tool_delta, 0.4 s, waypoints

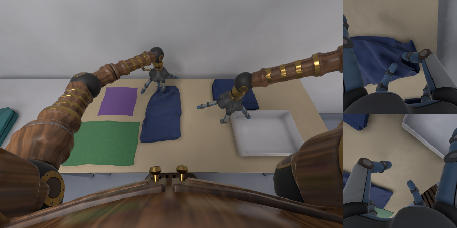R 309 739 391, 0 100 -1, -22 -1 -98, 70, tips 0 -45 179, 146 0 158, 0 45 179, -146 0 157. L -84 824 671, 0 100 0, -47 0 88, 28, tips 0 24 178, 146 0 158, 0 -23 178, -143 0 160. Base. Camera 1705, 0 89 46, 100 0 0

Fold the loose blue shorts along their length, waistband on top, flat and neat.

R500500500500500500501t500500500i500500500m500500501r500500500 L497489551500501458500t500500501i502500499m500499501r497500497 B500500500
